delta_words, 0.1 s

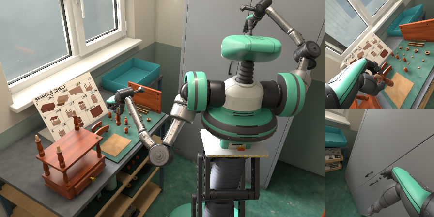R 512 541 1570, 0 100 0, -3 0 100, 96, tips 15 -12 123, 21 106 124, 4 106 125, -13 107 122, -28 104 102. L -206 850 1187, -4 100 9, 58 9 -81, 17, tips 16 -35 123, 23 -67 125, 4 -65 123, -10 -40 66, -22 -39 60. Base. Camera 1112, 2 57 82, 100 -3 0

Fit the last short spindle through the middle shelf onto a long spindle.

R right 0 L left 16 up 27 near 46 tipnear 1 ccw 5 tipright 2 close 15t501492497i499505499m500503499r500500500l500500500 B500500500
